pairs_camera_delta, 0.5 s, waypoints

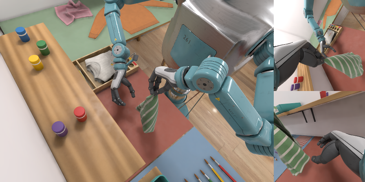R -41 37 772, 51 83 25, -71 56 -43, 47, tips 15 17 124, 21 78 126, 4 79 125. L 63 0 594, -36 62 70, 54 75 -38, 0, tips 15 -40 124, 22 -48 125, 6 -46 125. Base. Camera 866, 11 -51 -85

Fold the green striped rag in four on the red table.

R: position x=+12 y=+10 z=+2 rotation rx=-1.3 ry=-2.4 rz=-9.5 grip=+1 thumb thumb_x=+0 thumb_y=-2 thumb_z=+0 index index_x=+0 index_y=+0 index_z=+0 middle middle_x=+0 middle_y=+0 middle_z=+0 | L: position x=+0 y=+0 z=+0 rotation rx=+0.0 ry=+0.0 rz=+0.0 thumb thumb_x=+4 thumb_y=-28 thumb_z=-13 index index_x=-3 index_y=+18 index_z=-9 middle middle_x=-1 middle_y=+10 middle_z=-6
